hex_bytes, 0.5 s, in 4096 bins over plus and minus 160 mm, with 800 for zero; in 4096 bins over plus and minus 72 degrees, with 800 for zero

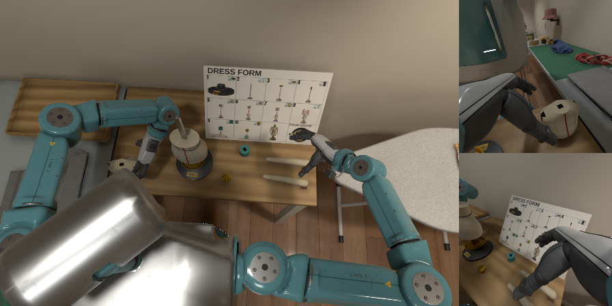R 204 874 294, -57 82 -6, -11 0 99, 96, tips 15 -12 123, 24 106 124, 6 106 125. L -319 955 308, -58 82 -1, -1 0 100, 96, tips 15 10 123, 24 -104 125, 6 -104 125. Base. Camera 1095, -1 95 33, 100 1 0

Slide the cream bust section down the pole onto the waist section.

8008008008008008000008008008008008008008008008007FF80487F800800800000800800800800800800800800800800800800
